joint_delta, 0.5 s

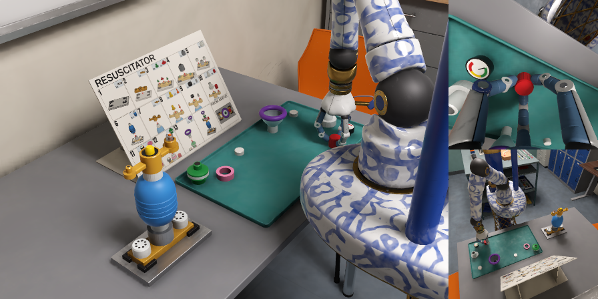R joints 34 42 -12 123 27 18 -154, 325 -263 31, 0 0 -100, 7 100 0, 27, tips 0 -20 146, 19 11 146, -19 11 146. Torso joints 522. Base. Camera -248 896 833, 54 -64 -55, -78 -63 -3

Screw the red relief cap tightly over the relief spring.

R499455501511438528556484t500522488i473484482m526484483 T501 B500500500
